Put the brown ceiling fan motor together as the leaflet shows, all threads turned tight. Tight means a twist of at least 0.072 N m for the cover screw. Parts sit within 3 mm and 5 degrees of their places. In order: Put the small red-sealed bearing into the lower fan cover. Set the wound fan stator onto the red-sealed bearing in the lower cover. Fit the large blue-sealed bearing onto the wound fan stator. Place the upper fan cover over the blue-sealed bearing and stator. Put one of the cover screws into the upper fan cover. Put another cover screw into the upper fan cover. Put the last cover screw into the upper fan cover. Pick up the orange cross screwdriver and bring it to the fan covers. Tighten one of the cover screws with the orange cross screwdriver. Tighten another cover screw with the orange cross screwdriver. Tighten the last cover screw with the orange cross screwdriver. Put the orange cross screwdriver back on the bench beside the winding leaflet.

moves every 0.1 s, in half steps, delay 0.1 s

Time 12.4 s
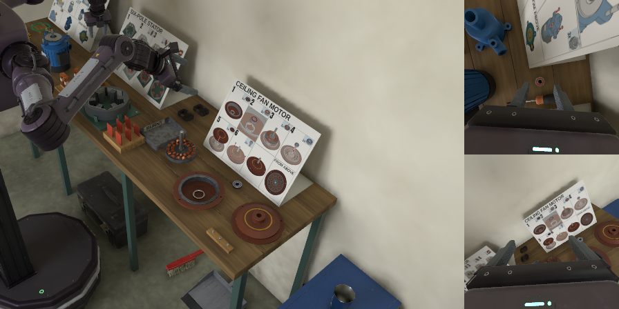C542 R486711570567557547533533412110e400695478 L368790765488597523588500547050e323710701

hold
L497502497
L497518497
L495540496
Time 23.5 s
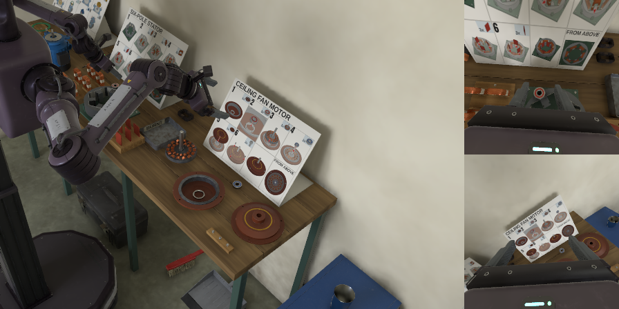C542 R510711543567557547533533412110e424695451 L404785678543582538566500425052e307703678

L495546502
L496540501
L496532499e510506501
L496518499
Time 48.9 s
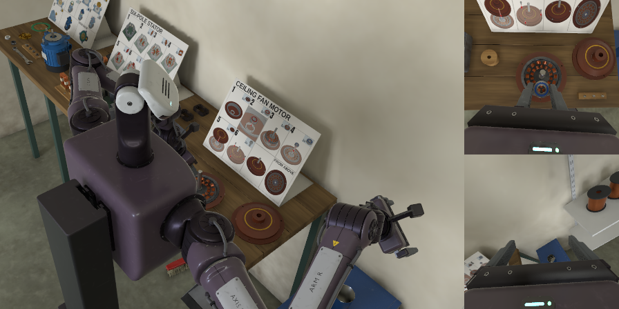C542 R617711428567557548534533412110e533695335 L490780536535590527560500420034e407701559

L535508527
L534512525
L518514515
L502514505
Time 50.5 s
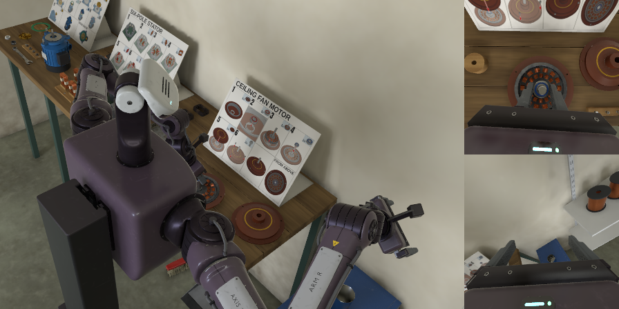C542 R617711427567557548534533412110e533694335 L498797541534590527560500420034e413707560

L496526499
L496518499
L497510501
hold
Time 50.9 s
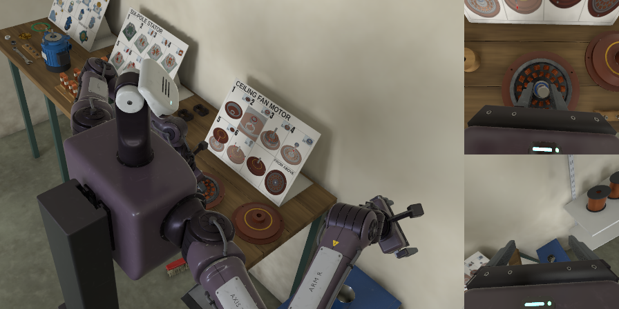C542 R617711427567557548534533412110e533694335 L498803541535590527560500420034e414710560

hold
hold
L498498499500500500516
hold
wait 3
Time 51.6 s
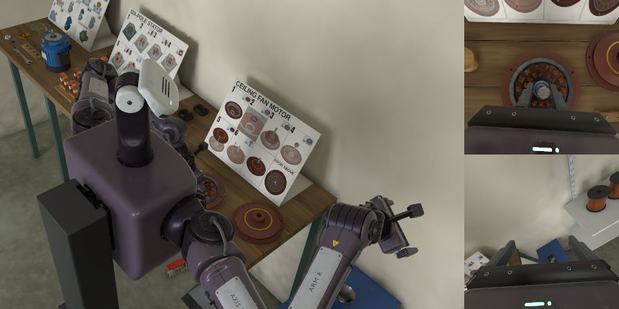C542 R617711427567557548534533412110e533694335 L498804541535590526560500420038e414710560

hold
L491490495
L482472490
L476452485e484478498
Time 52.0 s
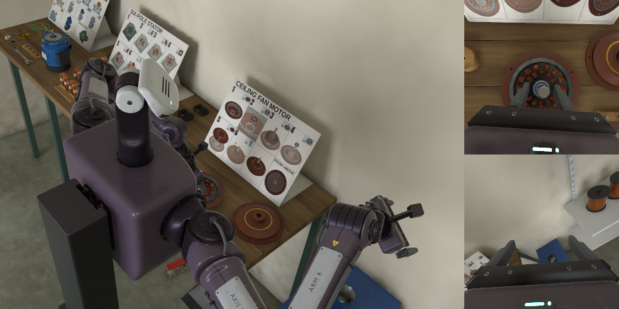C542 R617711428567557548534533412110e533694335 L498803541535590526560500420050e414709560

L473436480501500498500e480472497
L483424483501498496514
L501416485503498497500
L531430483503500497500
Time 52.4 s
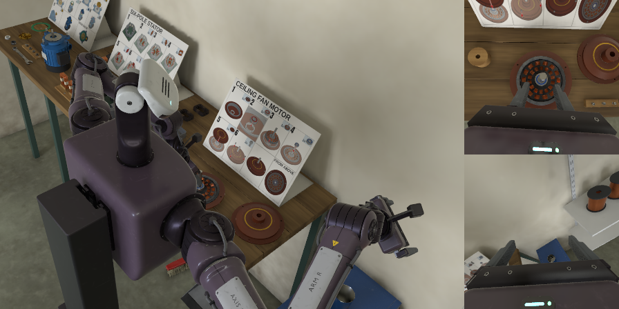C542 R617711427567557548534533412110e533695335 L493790537536589527561499421050e409704559

L564462474504500495500
L585486468506498496500
L592496462504498495500e639476496
L588498461504500495500e633464483
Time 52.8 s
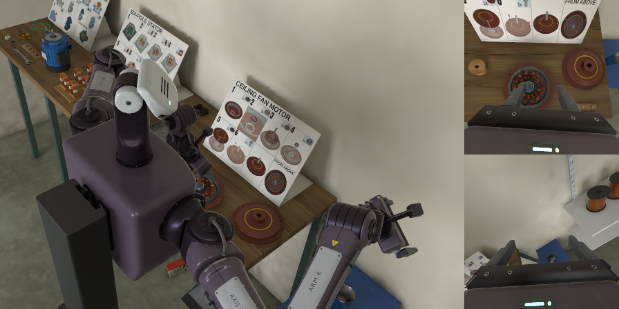C542 R617711428567557548534533412110e533695335 L506780532539587530561500421064e428701561

L585496462504500495500e625462470
L585496462504498495500e613474461
L585496464504500495500e597494460
L587502465504500495500e585508458
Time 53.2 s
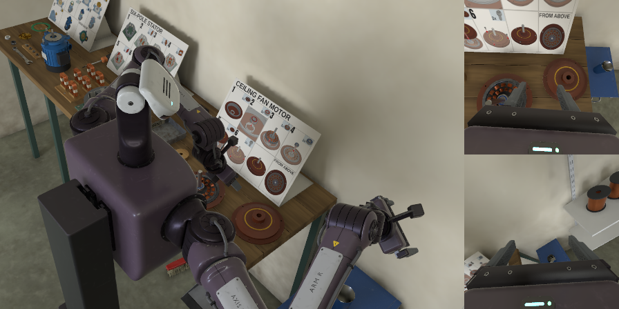C542 R617711427567557548534533412110e533695335 L526780524541585533562500422064e456693555

L587510465505500493500e580516454
L573528468505500493500e564526457
L552552478505498493500e551538463
L530560487e533540473
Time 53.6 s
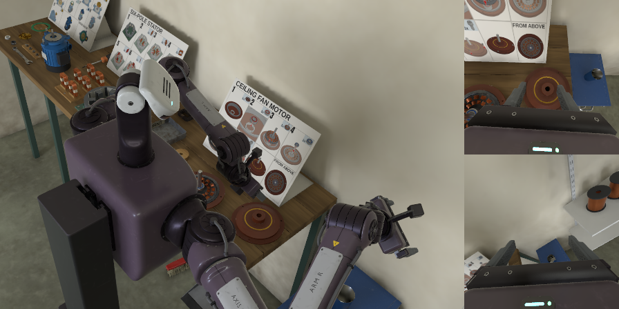C542 R617712427567557548534533412110e533695335 L545783516544582536562501422064e473696545

L510550495502500494500e514536490
L497532501e499530502
L495514502e497518503
hold
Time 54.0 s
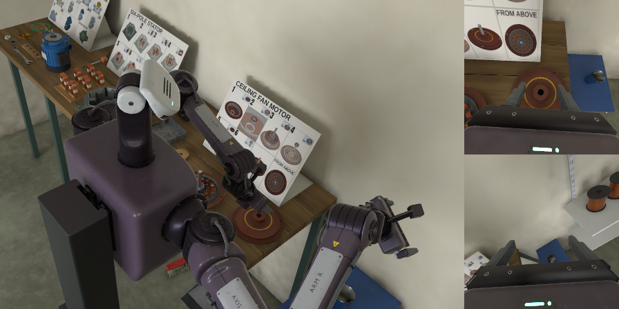C542 R617711427567557548534533412110e533695335 L550794514547580538563500422064e477704542

hold
hold
L498518499
L498536499
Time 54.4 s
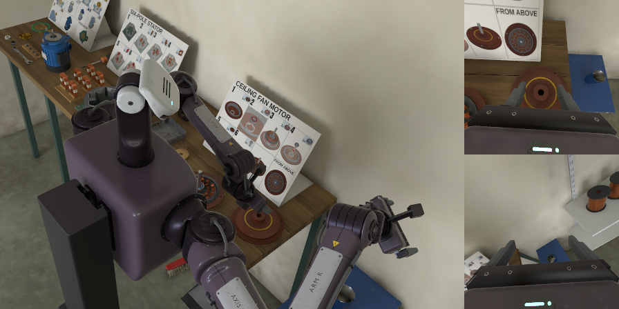C542 R617711427567557548534533412110e533695335 L550794514547580538563500422064e477705542

L498544499
L498544499
L496540499
L496532499
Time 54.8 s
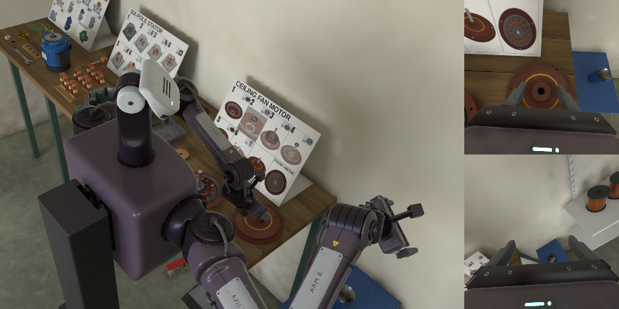C542 R617711427567557548534533412110e533695335 L550804514547580538563500422064e478710541

L496516499
hold
hold
L497500501500500500468
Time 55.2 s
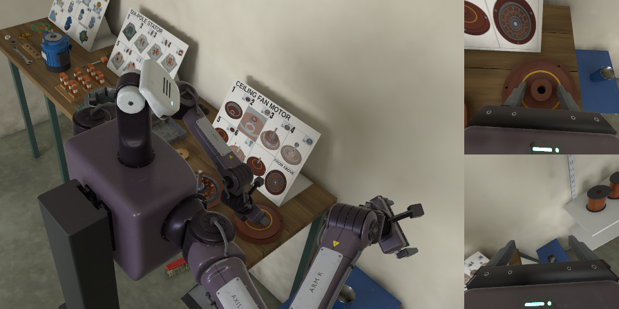C542 R617711427567557548534533412110e533695335 L550808514547580538563500422064e478712540

hold
hold
L496498499
hold
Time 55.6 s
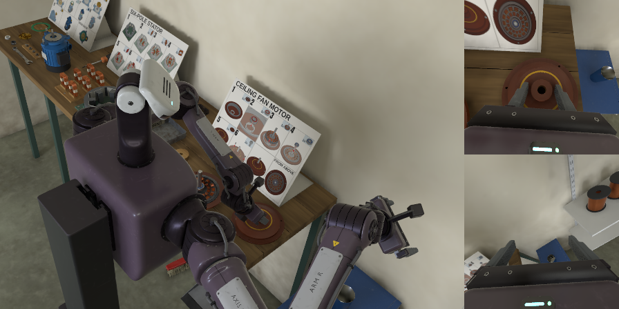C542 R617711427567557548534533412110e533695335 L550808514547580538563500422047e478712540

hold
L498494499
L496478499
L495456502500502500500
L484438509501508498500
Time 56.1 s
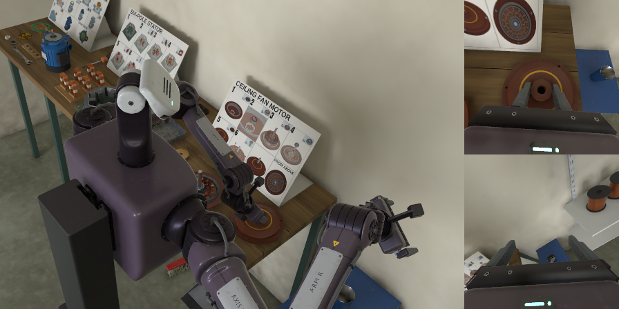C542 R617711428567557548534533412110e533695335 L550807514547580538563500422044e478712540

L469424515501514498500
L462418518500518500500
L459420520500518500500e444440540
L459424520501518498500e437442535
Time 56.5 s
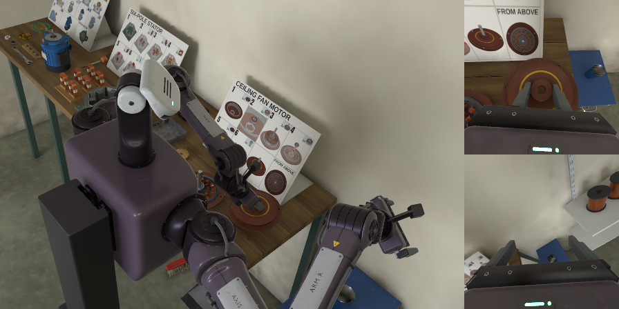C542 R617711427567557548535533412110e533695335 L545792517550580533555500416044e469701548

L462430518501518498500
L471444515500514500500
L480462510502508501500
L490478505
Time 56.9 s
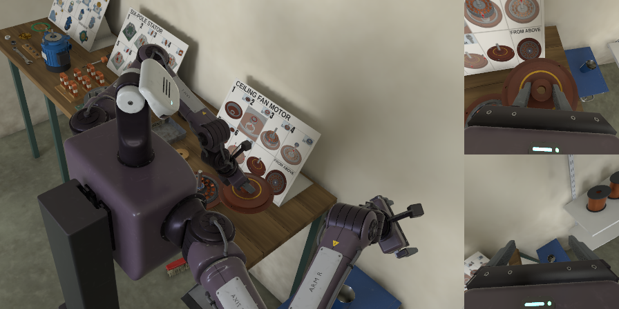C542 R617711428567557548534533412110e533695335 L537777521554580526544500410044e455691555

L496492501500502500500
hold
hold
L496496501501500498500
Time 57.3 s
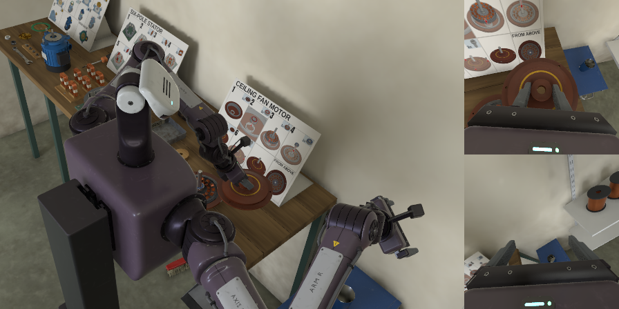C542 R617712427567557548534533412110e533695335 L536775521554580525542500409044e453690556

hold
L485496505
L469496515500504500500
L446494526500510500500
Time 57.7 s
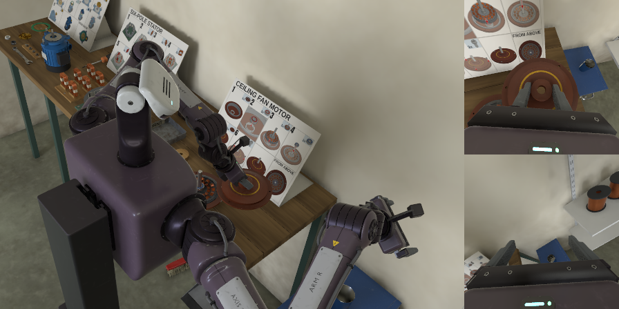C542 R617711427567557548534533412110e533695335 L535775522555580525542500409044e451690556

L425494537501514498500
L415494544501516498500
L410494545498516499500e350512498
L413492544500514500500
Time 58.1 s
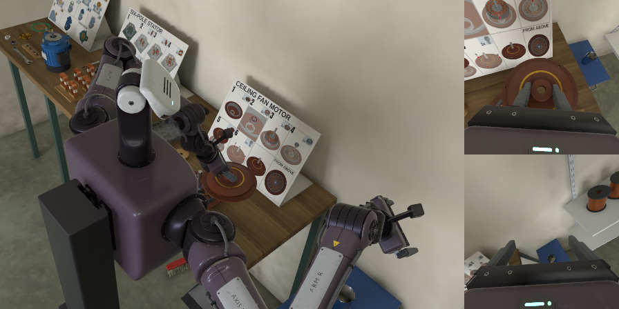C542 R617711428566557548535533412110e533695335 L521775530557580520533500405044e426692561

L415492542500514500500
L426500536500514500500
L442512526501512498500
L464522517
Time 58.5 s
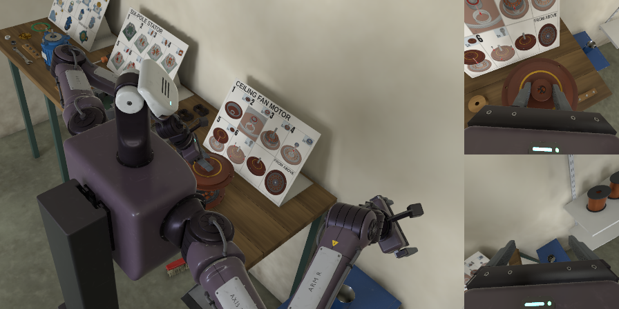C542 R617711428567557548535533412110e533695335 L503774539559580513522500402044e393698553

L484532509
L497526503
L498510499
hold
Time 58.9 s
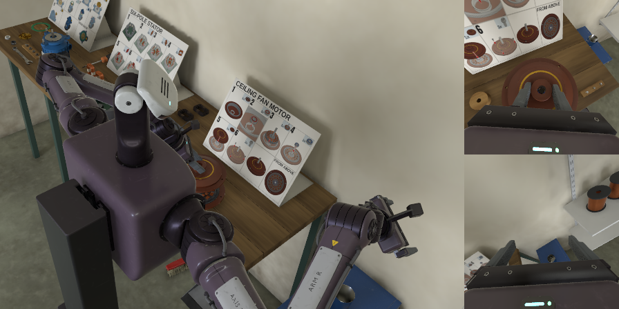C542 R617711428567557548534533412110e533695335 L498780541560579512519500402044e387701550

hold
hold
hold
hold
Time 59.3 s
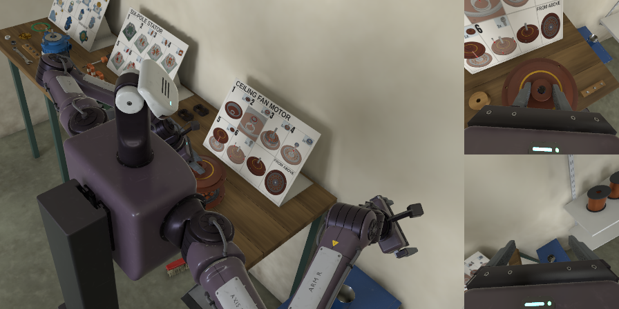C542 R617711428567557548534533412110e533695335 L498780541560580512519500402044e386701550

L501498498
hold
hold
hold
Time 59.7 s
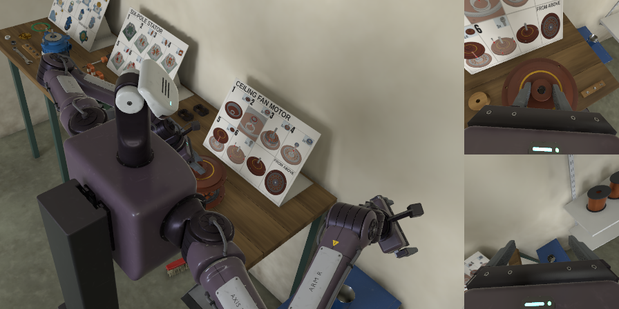C542 R617711428567557548534533412110e533695335 L499781541559580512519500402044e387701550

L498506499
L498518499500502500500
L498532499
L496540499500500500500e511512506
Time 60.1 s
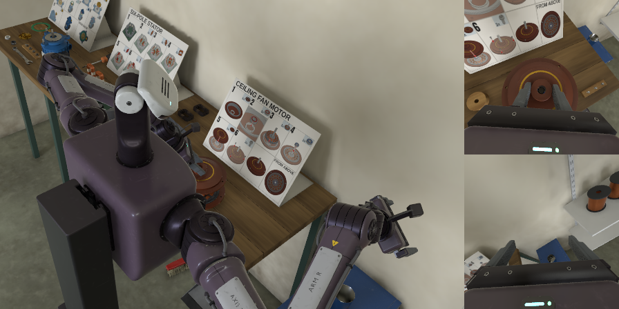C542 R617711428567557548534533412110e533695335 L499783541559580511519500402044e388702551

L496544499e513514507
L497544497e514514509
L496538499e514512507
L496530499e509512505
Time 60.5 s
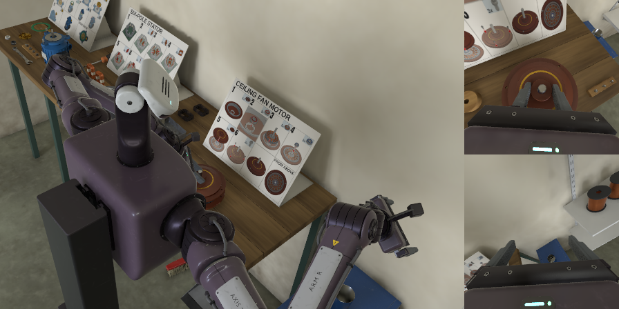C542 R617711428567557548534533412110e533695335 L499793541559580511519500402044e391704552

L498520499e509510503
L497514497
L496508499
hold
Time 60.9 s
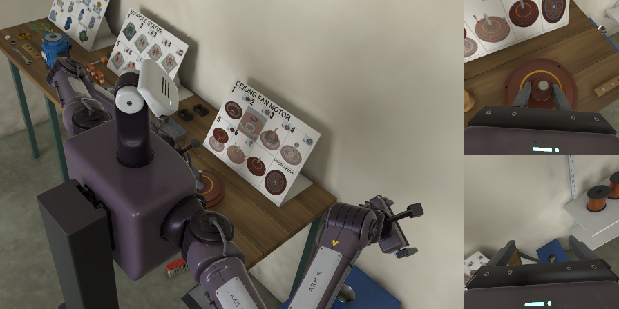C542 R617711428567557548534533412110e533695335 L499799541559580511519500402044e393707553

hold
hold
L498498499500500500516
hold
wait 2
